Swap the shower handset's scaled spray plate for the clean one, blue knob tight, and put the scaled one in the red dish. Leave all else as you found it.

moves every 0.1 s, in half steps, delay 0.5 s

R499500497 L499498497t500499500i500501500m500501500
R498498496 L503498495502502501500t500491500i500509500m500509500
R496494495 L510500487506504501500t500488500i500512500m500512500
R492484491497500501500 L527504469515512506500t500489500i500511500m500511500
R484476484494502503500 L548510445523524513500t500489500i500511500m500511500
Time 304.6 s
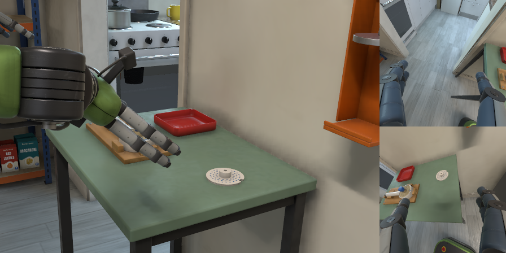C520 R484561417554559560558526423126t500425646i512574647m488574647e387512338 L376550582556565551570496428126t500575645i512426647m488426647e360505485

R478468478491502504500 L571514421529534521500t500489500i500511500m500511500
R473464475490502506500 L587514405535540527500t500489500i500511500m500511500
R471462474488502505500 L596516396539544529500t500489500i500511500m500511500
R469462473487502506500 L598516393540546530500t500489500i500511500m500511500
R469462473487502506500 L598516393542546531500t500489500i500511500m500511500
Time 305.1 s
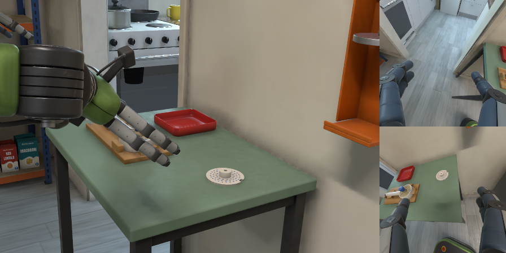C520 R484560417553560560558525423126t500425646i512574647m488574647e387511338 L378551581557564552568499427110t500564646i512437647m488437647e361506483

R469462473487502506500 L598516393542546531500t500489500i500512500m500512500
R469462473488502505500 L598514393542546531500t500489500i500512500m500512500
R469462473488502505500 L598514393539548532500t500488500i500512500m500512500
R469462473488502505500 L597514395539548532500t500494499i500505499m500505499
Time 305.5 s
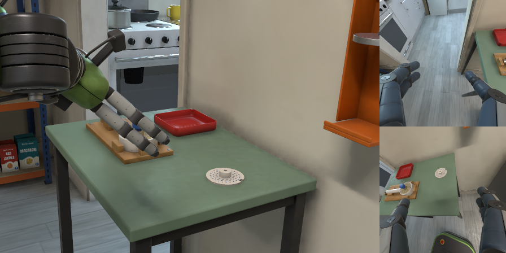C520 R480555413553564556557522421126t500425646i512574647m488574647e382510335 L391553567559563551550522416085t500552646i512449647m488449647e368511469

R470462476488502505500 L599516396537548533500t500480495i500515497m500515497
R475462479490502506500 L598516397535548532500t500493498i500505499m500505499
R479464484493502505500 L598514397534548533500t500483495i500514497m500514497
R485470489494500503500 L598514397531548534500t500507502i500496501m500496501
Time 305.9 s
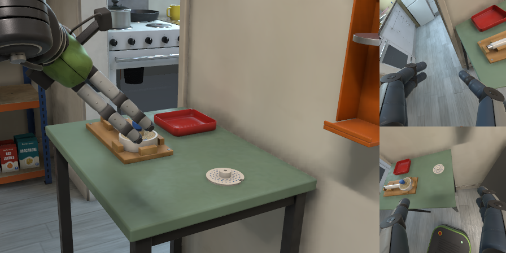C520 R475549409551570550555518418126t500425646i512574647m488574647e377509333 L408556550561561550521549415059t500539646i512463647m488463647e372513450

R491480492 L598514397530550536500
R495488497 L600514398528552535500i500492502m500492502
L600514398526554536500
L601512397522556534500
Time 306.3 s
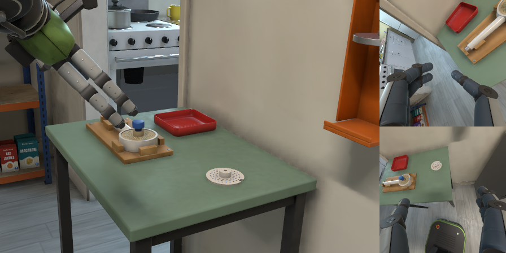C520 R470543405549575544554514417126t500425646i512574647m488574647e373508331 L425559532562563547488567427030t500523643i512475645m488475645e368511436

L601512397520558534500
L601514397518560533500
L602514399517560531500
L598512402516560528500
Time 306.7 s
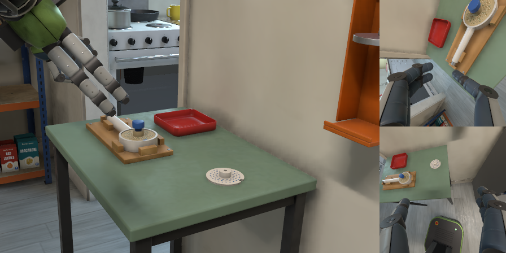C520 R468539403548577542553513416126t500425646i512574647m488574647e372508331 L441562515561568541455572447038t500528645i512473646m488473646e360511435

L593512406516558525500
L582510418510552522500
L567510432508542518500
L546506452504530514500
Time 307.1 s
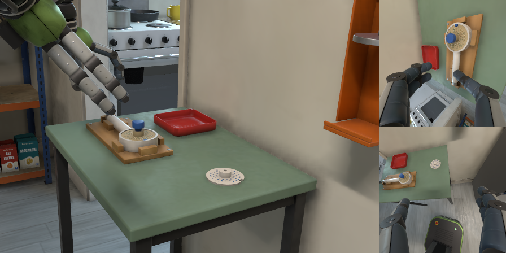C520 R468539404548577542553512416126t500425646i512574647m488574647e372508331 L458564498558575531429565475041t500529645i512471646m488471646e362512444

L526504471500520507500
hold
hold
hold
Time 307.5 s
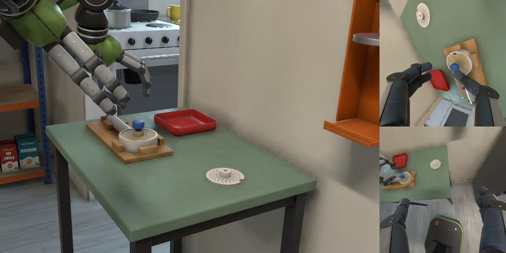C520 R468539404548577542553513416126t500425646i512574647m488574647e372508331 L474567483554582519416554507041t500529645i512471646m488471646e374513450

L498498499500500500500
hold
hold
hold
